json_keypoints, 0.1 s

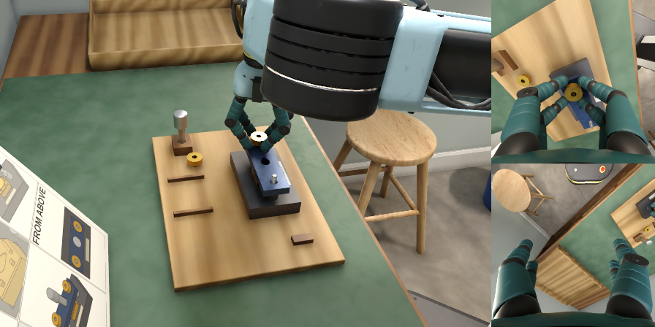R 499 -147 1115, 0 0 -100, 0 100 0, 112, tips 19 -66 131, 19 66 131, -19 66 131, -19 -66 131. L 440 171 886, -1 0 -100, -95 -30 1, 13, tips 18 14 131, 19 -15 131, -19 -15 131, -19 14 131. Camera 179 743 1334, 34 -70 -63, -88 -47 4
{"right": {"points": [499.6, -146.6, 1235.1, 499.3, -212.6, 1115.2, 499.3, -80.9, 1115.1], "thumb": [18.6, -65.9, 131.2], "index": [18.6, 65.7, 131.2], "middle": [-18.6, 65.7, 131.2], "ring": [-18.6, -65.7, 131.2]}, "left": {"points": [441.3, 171.0, 1005.7, 424.6, 166.2, 885.8, 456.0, 176.2, 885.6], "thumb": [18.2, 14.5, 130.8], "index": [18.6, -14.7, 130.7], "middle": [-18.6, -14.8, 131.1], "ring": [-18.6, 14.4, 130.7]}}

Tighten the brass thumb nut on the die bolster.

{"right": {"points": [499.7, -146.6, 1235.0, 499.3, -212.5, 1115.0, 499.5, -80.8, 1115.0]}, "left": {"points": [440.6, 171.1, 1006.1, 431.5, 157.1, 886.1, 449.5, 185.1, 886.1], "thumb": [18.2, 14.6, 130.9], "index": [18.6, -14.6, 130.7], "middle": [-18.6, -14.7, 131.1], "ring": [-18.6, 14.3, 130.7]}}
